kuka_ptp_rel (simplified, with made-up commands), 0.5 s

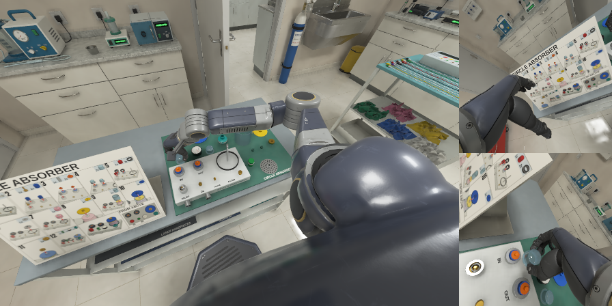R joints 36 78 -94 102 56 -57 37, 496 -38 126, 0 0 -100, 81 58 0, 29, tips 14 24 124, 24 67 126, 6 69 125, -10 42 56, -22 41 51. L joints -91 -67 146 124 83 -114 16, 319 370 309, 0 0 -100, -100 0 0, 96, tips 15 12 123, 21 -106 124, 4 -106 125, -13 -107 122, -28 -104 102. Torso joints 558. Base. Head -30 54. Camera 96 -36 630, 51 -30 -81, -50 -86 0

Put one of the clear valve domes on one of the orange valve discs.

R: PTP_REL {A1 -2.95, A2 -2.25, A3 -1.09, A4 1.44, A5 -4.56, A6 -1.39, A7 4.54}
R: GRIP(14.0)
L: PTP_REL {A1 0.05, A2 0.08, A3 -0.01, A4 0.02, A5 -0.03, A6 0.01, A7 -0.07}
